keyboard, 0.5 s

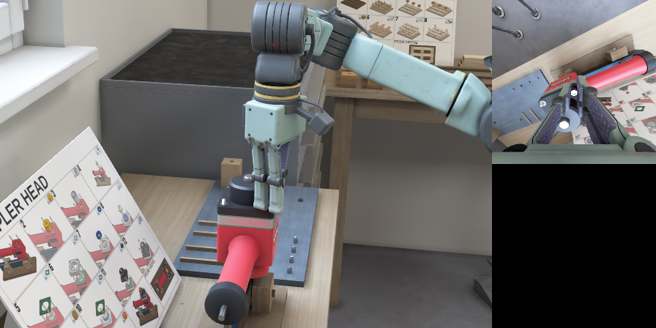R 50 428 1033, 0 100 -1, -55 0 -84, 9. Base. Camera 628, 1 34 94, 100 -3 0

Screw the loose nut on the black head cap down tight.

> a1 e1 z6
